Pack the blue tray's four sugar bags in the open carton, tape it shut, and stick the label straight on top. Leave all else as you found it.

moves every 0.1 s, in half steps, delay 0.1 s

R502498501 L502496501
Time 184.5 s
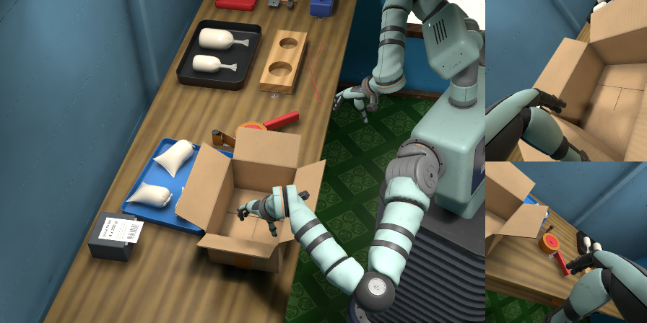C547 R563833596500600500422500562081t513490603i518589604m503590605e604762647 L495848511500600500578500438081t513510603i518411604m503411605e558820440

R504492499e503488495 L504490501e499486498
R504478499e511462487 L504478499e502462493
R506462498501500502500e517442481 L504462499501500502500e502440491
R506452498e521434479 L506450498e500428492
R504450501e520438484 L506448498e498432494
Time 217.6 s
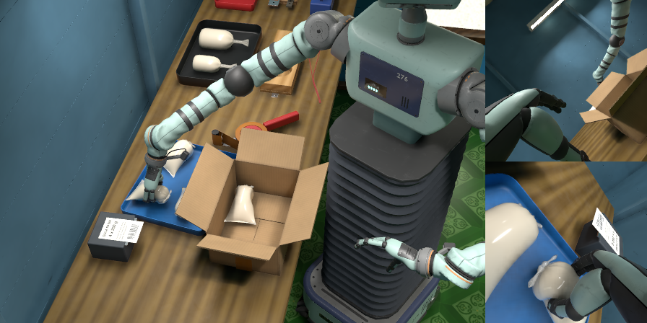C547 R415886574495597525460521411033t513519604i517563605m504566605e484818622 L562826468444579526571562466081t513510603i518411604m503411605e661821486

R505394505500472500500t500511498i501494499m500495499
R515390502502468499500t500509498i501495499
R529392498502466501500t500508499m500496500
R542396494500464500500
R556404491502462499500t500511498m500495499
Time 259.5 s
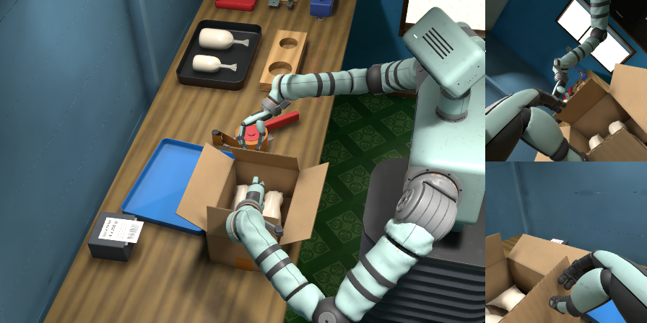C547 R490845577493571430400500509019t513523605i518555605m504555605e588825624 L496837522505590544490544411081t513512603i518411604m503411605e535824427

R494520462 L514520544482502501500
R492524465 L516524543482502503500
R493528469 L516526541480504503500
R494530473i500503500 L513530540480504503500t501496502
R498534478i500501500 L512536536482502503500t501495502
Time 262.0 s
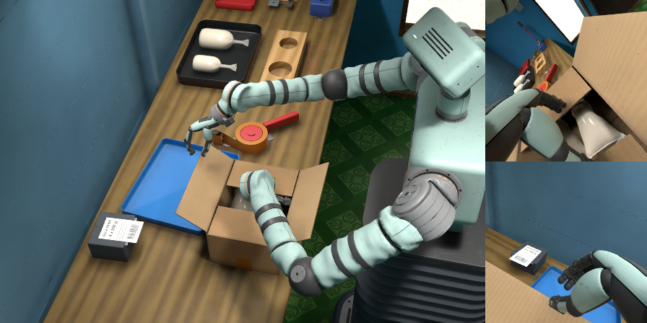C547 R453839570485588456403496526020t513523605i518556606m503556606e553810603 L502862541500600500484500401081t513507603i518411604m504410605e523821452

R493548504504498491500
R516528498498494486500
R535504492495492483500
R545486491495492481500 Lt500499501
R551474490495490481500
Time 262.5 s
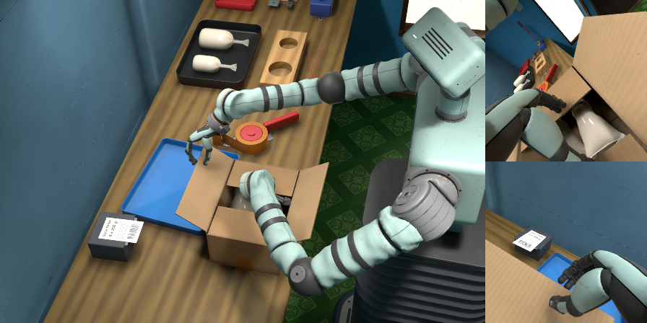C547 R453848570495590457403506523020t513523605i518556606m503556606e551809599 L502862541500600500483500401081t513506603i518411604m503410605e523821452

R554470487495490481500i500497499
R554468487495490481500
R554472487495490481500i500496499
R556478486495490481500i500495499
R558486486494490479500 Lm500500501
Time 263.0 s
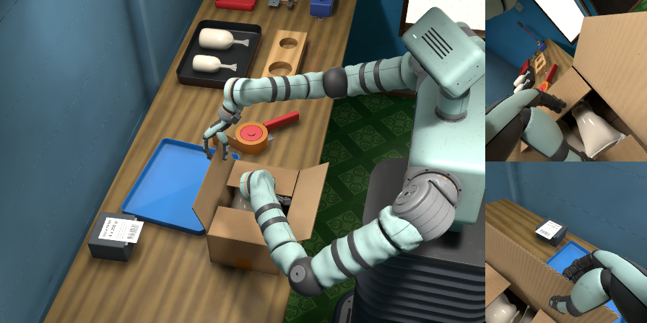C547 R469841566517587453404526513021t513523605i518558606m503557606e554810605 L502862542500600500484500401081t514506604i518411604m503410605e523821452

R560496485495490481500i499496499m501499499
R558506486496494487500i499496499m501498499
R558514484498496492500
R554524485i500499500 Lm500499500
R546536487i500502501m500495499
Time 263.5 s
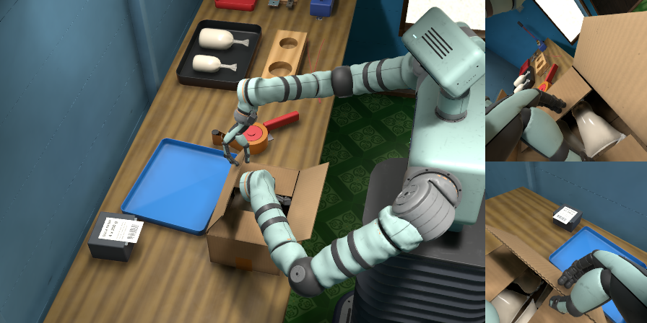C547 R485843562530583452407537507020t513523605i517553605m504559606e559814610 L502862542500600500484500401081t514506604i518411604m504411606e523821452

R531546491499500498500 Lt499499500
R515554496m499495499
R500560500i500501500m499496499
R489556505m499500500
R489536505m499504502 Lm499500499
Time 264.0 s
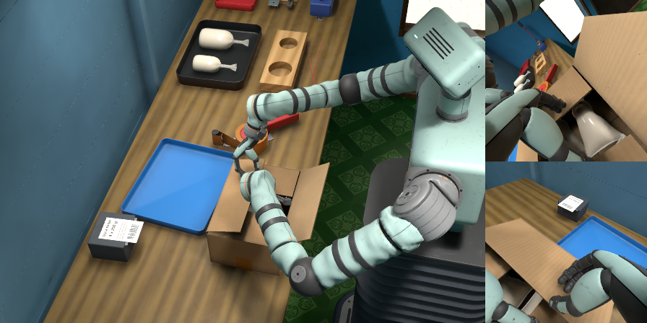C547 R490854560530582452408538506017t513523605i517555606m504550603e566821610 L502862541500600500484500401081t513506604i518411604m503410606e523821452

Rm500507503
Rm500509504
Ri501501500m500510504
Rm499512504
Rm499513504
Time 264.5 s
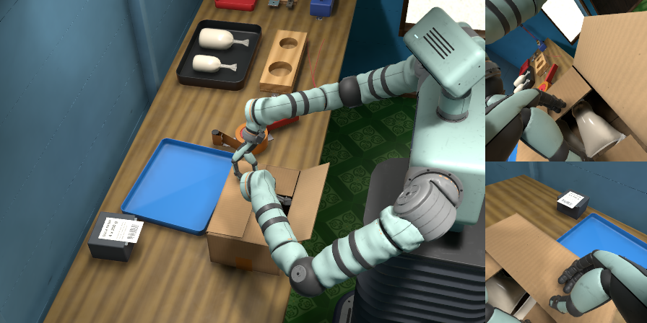C547 R488859561531582452408538506016t513523605i517555605m504549603e565822608 L502862542500600500484500401081t513506604i518411604m503410605e523821452

Rm499513504 Lm500501501
Rm499512504 Lt500498501m500502501
Rm500513505 L510478497506492498500t500489502i500506501m500508501
Ri499500500m500513505 L524442491514480498500t500486501i500511501m500512500e514508461
R498502501m500514505 L541426474522474496500i500512501m500511500
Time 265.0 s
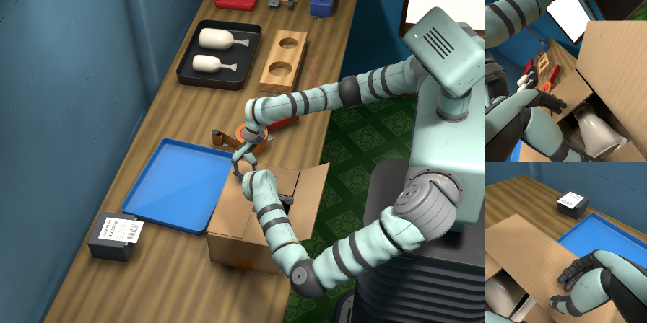C547 R488859561530582452408538507018t513523605i518556605m504552604e565822608 L503858541500600503488503401074t513501605i518415605m503414606e524821451

Rm499515504 L554430456524476491500t499497500i500511500m500511500
Rm499516504 L561436443525478487500t499498500i500504500m500505500
Rm499516504 L563440437525478485500i500504500m500505500
Rm499516504 L565444436527480484500t500499500i500499500m500499500e567512415
Rm499517504 L568446437527480484500t501483498i500510500m500505500e577512418
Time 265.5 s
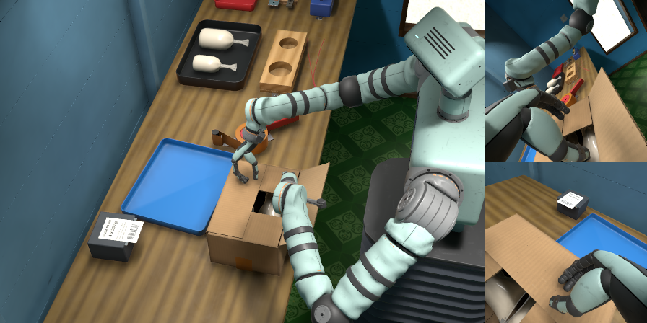C547 R488859561530582452408538507019t513523605i517556605m504553604e565822608 L519840528506596527512526404054t512493605i518427606m503426605e534824429

Rm499518504 L560466446525480485500t500501500i500502500m500503500e590518429
L549498459524478489500t501491499i500507499m500506499
Rm499518504 L538522473524474491500t500507500i500498500m500501500
Rm499518504 L531534479524472491500i500498500
Rm499519504 L521538486520472498500
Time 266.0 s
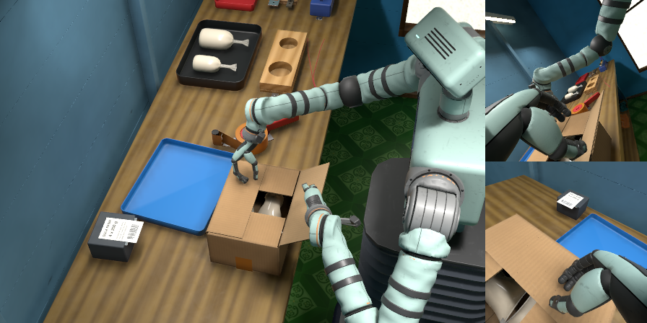C547 R488859561530582452408538507019t513523605i517556605m503554605e565822608 L532837518508587549534544417041t513486605i518432605m503431605e561831413

L510538491512468505500
L493530498504470507500
L476518503502474506500
Rm500518504 L459504509501480502500
L447490513500486500500e485526544
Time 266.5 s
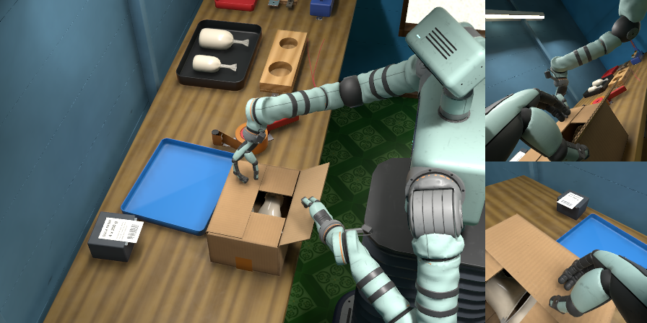C547 R489858561530582452408538507020t513523605i517556605m503555605e565822608 L531846516489581558554554435049t513491605i518430606m503430605e589839418

L442478514499490496500e464524543
Rm499518504 L442472514498492494500
L444470514498492492500
L442474514498490492500
L440480517498490494500t498498500
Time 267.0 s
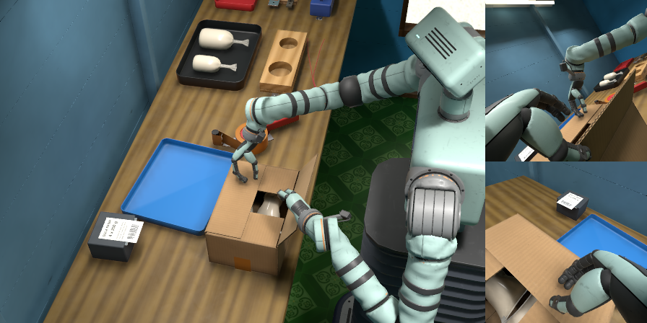C547 R488858561530583452408537507021t513523605i517556605m504557606e565822608 L517840519488582556561551439051t514494605i518430606m503430605e579845428

L438490517498492492500t498497500
L438500515498492492500t497496500
Rm498516503 L438508515498490494500
L442518514498492492500t497496500
L447528513497492490500t497496500e473500528
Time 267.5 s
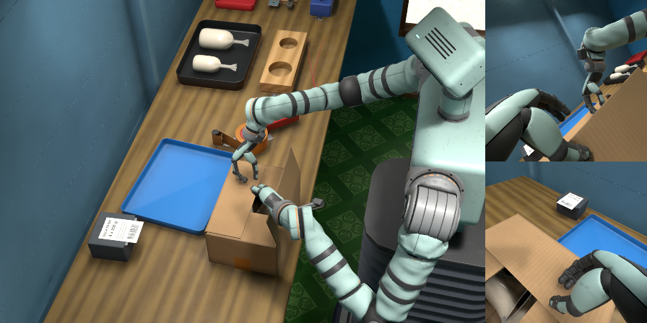C547 R488858561530583452407537507021t513523605i517556605m504557606e565822608 L500840524490584554570544444050t513493605i518430606m503430605e564845437

Rm498515503 L453536511492494488500e473498528
L460544513487500485500
L466550514484504480500
Rm499514503 L474556511481508476500t497500499
L484554509480512474500
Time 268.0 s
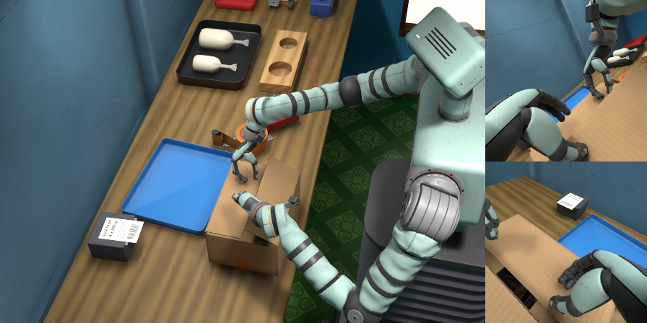C547 R488858561530583452407537507021t513523605i517556605m503557605e565822608 L490850527501589546576529442047t513489605i518430606m503430605e554843443

L491548507478514475500t497503500
L497532503483510482500t497505500
L500512500t497506500
Lt498506500
L502502499500500500500t498506500m500499500
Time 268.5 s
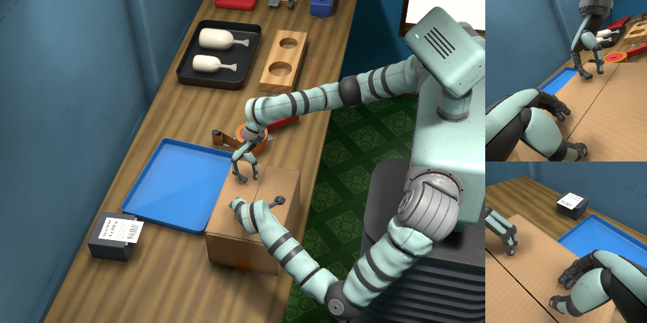C547 R488858561530582452407537507020t513523605i517556605m504556605e565822608 L488860528522593531574505433047t512489604i518430606m504430605e543838446

Lt498506500
R499482502t500494500i500506500m498521503
R498446507t500490500i500510500m498526502 Lt499506501
R496442522489506505500m499520499 L502502499
R496468545471514514500m501497498e540522524 Lt499505500m499499501
R497494565463522523500m502487498e564544520
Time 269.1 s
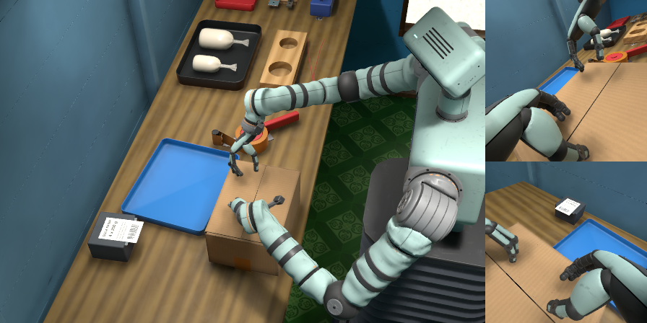C547 R488851562529582451407537507040t513517605i517562605m502577608e565819611 L487860528522593530574505433049t512492605i518430606m504430605e543838446

R497508580463528525500 Lm499498501
R500514589468530526500m501492499
R502520595472534527500
R505524598476538525500
R509526599481538522500
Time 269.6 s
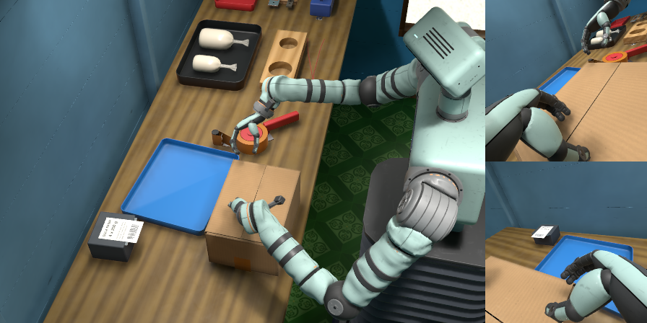C547 R486851581499565424404521520040t513513605i517566605m504567606e584830616 L487860528522593530574505433051t512494604i518430606m503429605e543838446

R515528598486540518500 Lt498502500
R518530595488540518500
R522530594492540515500e542524480 Lm499499501
R526532592497540511500e536522480 Lt499501500
R529534589498538509500e534518482
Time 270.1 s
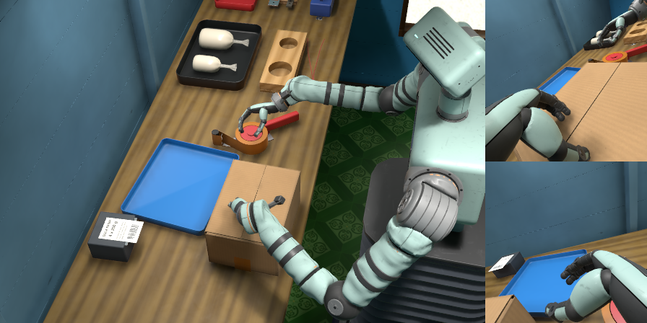C547 R489859611456548424416508554040t513513605i517566605m504566605e599838613 L487860528522593530574505433051t512494604i518430606m503429605e543838446

R533534586500538506500
R536534583504540505500 Lt499500500
R540534582505540503500 Lm500499501
R544534581504538501500
R547536578506536500500
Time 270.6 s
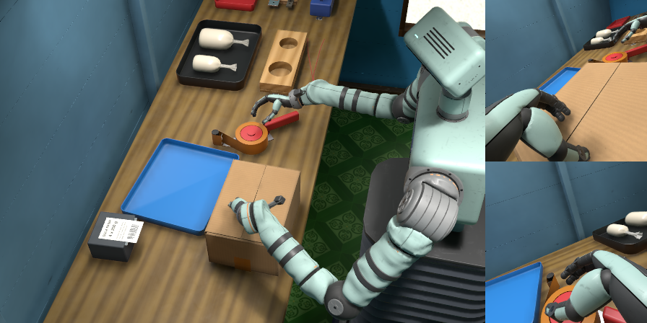C547 R498869637429545446441503581040t513513605i517566605m504566605e608842609 L487860528521593530574505433051t512493604i518430606m503429605e543838446

R534528555506528498500 Lt499499500
R515512523
hold
hold
hold
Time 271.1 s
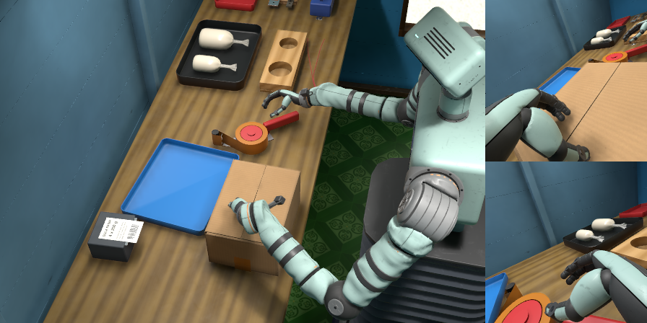C547 R505875649420547462457500590040t513513605i517566605m504566605e611843607 L487860528521593530574505433051t512493604i518430606m503429605e543838446

Lt499498500
R501504498t500501500i500499500m500499500
R501532496t500506499i500496499m500498499
R501556498t500501500i500499500m500499500e487496504 Lm500499502
R502556499500502500500e481500497
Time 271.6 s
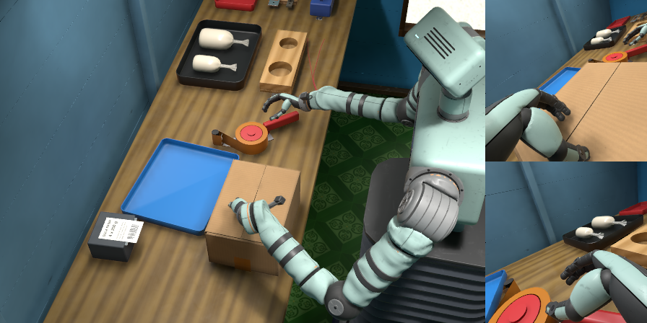C547 R504880649420547462457500590036t513516604i517564605m504565605e611843607 L487860528521593531574505433051t513493604i518430606m503429605e543838446

R502546499 Lt500497500
R502540499 Lm500499501
R500532500
R499518498 Lt499497500
Lm499499500
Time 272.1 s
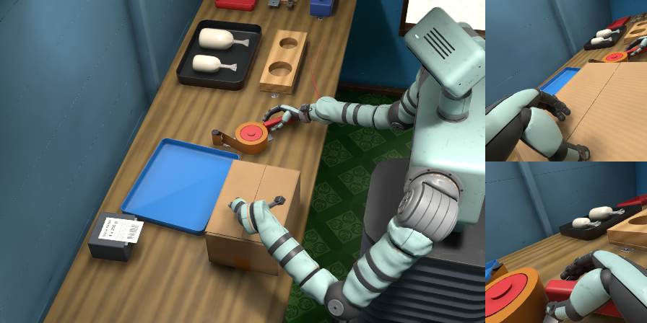C547 R505891649420546462458500591037t513515605i517565605m504565605e604843604 L487860528521593531574505433051t513493604i518430606m504429606e543838446

hold
Rt500503500i500497500m500496500
Rt500505500i500495500m500495500 Lt499497500
Rm500495500
Rt500505500i500495500m500495500 Lt499496500m499500500
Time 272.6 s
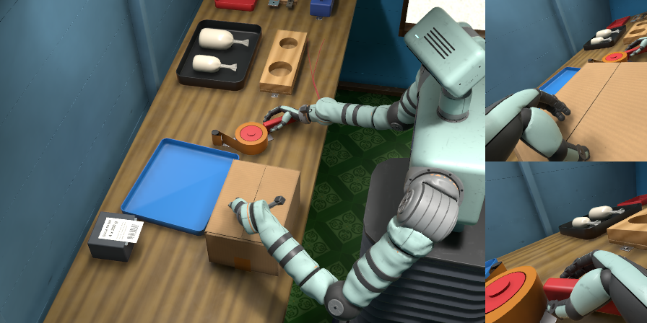C547 R505892649420547463458500591033t513517605i517562605m504562605e603844604 L487860528521593530574505433051t513493604i518430606m503429605e543838446

Rt500505500i500495500m500495500
Rt500505500i500495500m500495500
Rt500505500i500495500m500495500
Rt500500499i500495500m500495500
Ri500495500m500499500
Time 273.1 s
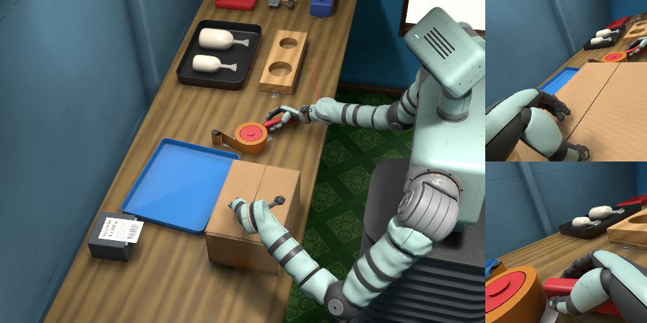C547 R505892649420547463458500591020t513522605i517555605m504555606e603844604 L488860528522593530574505432050t513492604i518430606m503429605e543838446

Rt501509498i500496499m500498499 Lm500501501
Rt502521494i500491496m500495497
Rt503530489i500485494m500492496
Rt503529488i499484493m500491496
hold
Ri499483493
